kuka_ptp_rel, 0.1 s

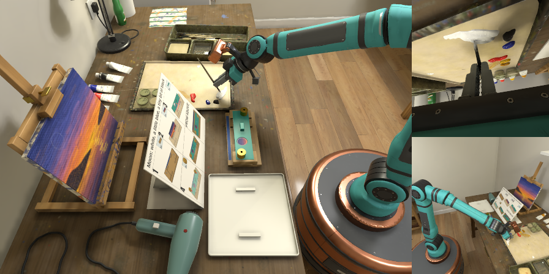R joints 45 2 115 40 27 -55, 619 -458 57, 65 -23 -72, 34 94 0, 5. Base. Camera 811 361 763, -10 -62 -78, -98 21 -4

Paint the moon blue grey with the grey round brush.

PTP_REL {A1 -0.03, A2 -0.29, A3 0.36, A4 0.05, A5 -0.07, A6 -0.04}
GRIP(0.0)
